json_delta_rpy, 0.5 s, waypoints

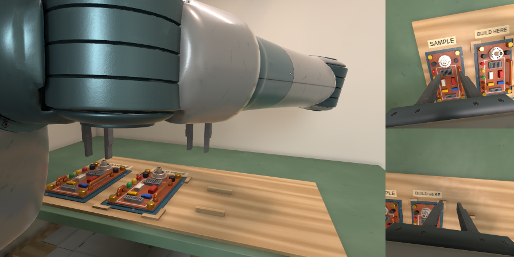R 631 -250 110, 0 0 -100, -23 -97 0, 45. L 560 47 91, 0 0 -100, -16 -99 0, 60. Base. Camera -135 -332 328, 97 13 -20, 14 -99 3

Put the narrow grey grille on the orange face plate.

{"done": true}
